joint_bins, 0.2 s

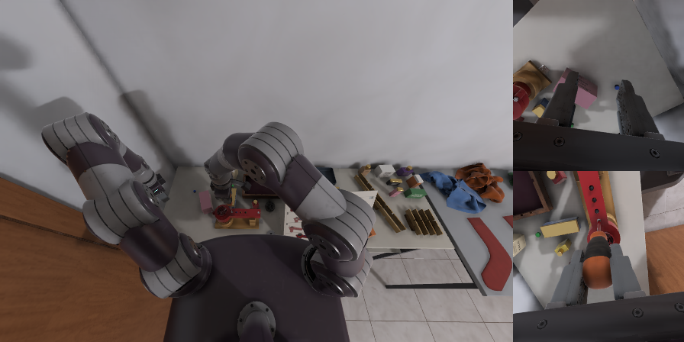R joints -50 25 29 90 -1 36 -36, 325 119 1074, 1 0 -100, -100 7 -1, 29. L joints 38 36 20 101 0 24 -85, 362 422 1017, -1 -1 -100, 74 68 -1, 46. Torso joints 865. Base. Head 0 56. Camera 13 3 1729, 56 0 -83, 0 -100 0

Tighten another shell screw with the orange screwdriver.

128 128 128 128 129 129 212 48 128 128 128 128 128 128 128 125 128 128 128 128 128 128
